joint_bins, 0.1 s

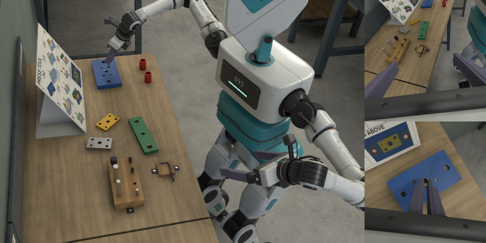R joints 56 109 -61 113 -106 72 69, 345 -626 91, 24 -38 -89, -84 -54 0, 8. L joints 31 77 4 105 -44 94 -53, 361 277 280, 9 -82 -57, -100 -5 -8, 128. Torso joints 325. Base. Camera 1033 856 1220, -45 -59 -68, -83 56 6

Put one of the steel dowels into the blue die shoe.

127 130 125 122 129 123 128 0 127 128 129 128 128 128 128 255 128 128 128 128
